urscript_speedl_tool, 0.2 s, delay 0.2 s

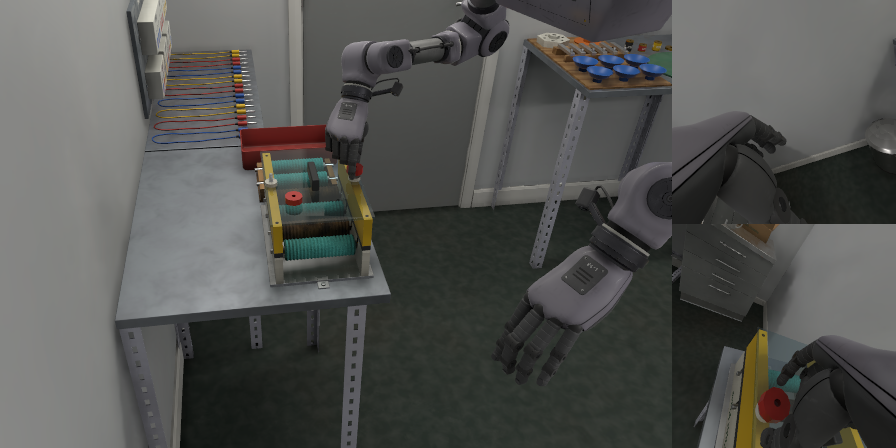R 52 654 1133, 0 100 0, -30 0 -95, 31, tips 15 14 124, 23 78 125, 5 43 74, -11 40 66, -27 38 60. L 269 551 529, 0 100 0, 88 0 47, 96, tips 15 12 123, 26 -105 124, 5 -106 125, -16 -106 122, -40 -102 103. Base. Camera 836, 1 58 81, 100 -2 0

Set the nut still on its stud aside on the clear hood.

speedl(in_tool([0.000, 0.000, 0.000, 0.00, 0.00, 0.00]), a=5) # right
rq_move(185) # right
set_thumb([-0.001, 0.018, 0.000]) # right
set_index([0.000, -0.018, 0.000]) # right
set_middle([0.000, 0.000, 0.000]) # right
set_ring([0.000, 0.000, 0.000]) # right
set_little([0.000, 0.000, 0.000]) # right
speedl(in_tool([0.000, 0.000, 0.000, 0.00, 0.00, 0.00]), a=5) # left
rq_move(0) # left
set_thumb([0.000, 0.000, 0.000]) # left
set_index([0.000, 0.000, 0.000]) # left
set_middle([0.000, 0.000, 0.000]) # left
set_ring([0.000, 0.000, 0.000]) # left
set_little([0.000, 0.000, 0.000]) # left
set_base([0.000, 0.000, 0.00])
